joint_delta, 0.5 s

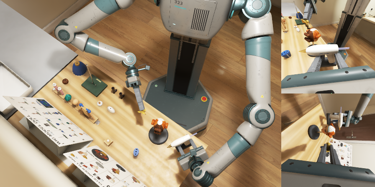R joints 46 54 -114 132 -44 -56 -161, 435 -130 170, 73 52 -44, 48 6 87, 14. L joints 59 22 -85 53 -61 96 -105, 523 117 130, -69 -44 -57, -66 71 24, 48. Torso joints 869. Base. Camera 978 92 1423, -44 -18 -88, -32 95 -3

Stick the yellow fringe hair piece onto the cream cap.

R501507500498496508505490 L475440516338485484360499 B500500500
